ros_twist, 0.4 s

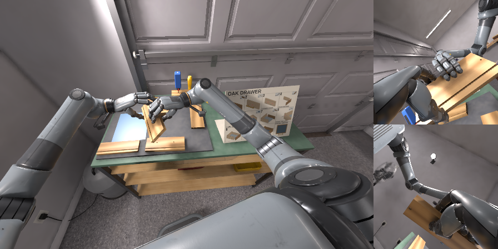R 508 -23 251, -3 72 -69, -7 69 72, 8, tips 17 32 123, 24 56 125, 6 57 124, -13 57 121. L 586 -1 243, 0 -71 -71, 1 71 -71, 78, tips 16 -1 124, 28 -96 126, 6 -96 125, -17 -95 121. Base. Camera 124 -26 633, 62 -22 -75, -33 -94 0

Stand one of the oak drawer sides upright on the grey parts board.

right_twist: {linear: {x: 0.000, y: 0.000, z: 0.000}, angular: {x: 0.00, y: 0.00, z: 0.00}}
right_gripper: {position: 0.000}
right_thumb: {thumb_x: 0.000, thumb_y: 0.000, thumb_z: 0.000}
right_index: {index_x: 0.000, index_y: 0.000, index_z: 0.000}
right_middle: {middle_x: 0.000, middle_y: -0.003, middle_z: 0.001}
right_ring: {ring_x: 0.000, ring_y: 0.000, ring_z: 0.000}
left_twist: {linear: {x: 0.000, y: 0.000, z: 0.000}, angular: {x: 0.00, y: 0.00, z: 0.00}}
left_gripper: {position: 0.079}
left_thumb: {thumb_x: -0.012, thumb_y: 0.133, thumb_z: 0.025}
left_index: {index_x: 0.002, index_y: -0.070, index_z: 0.000}
left_middle: {middle_x: 0.000, middle_y: -0.045, middle_z: 0.003}
left_ring: {ring_x: 0.000, ring_y: -0.025, ring_z: -0.002}
cmd_vel: {linear: {x: 0.000, y: 0.000}, angular: {z: 0.000}}
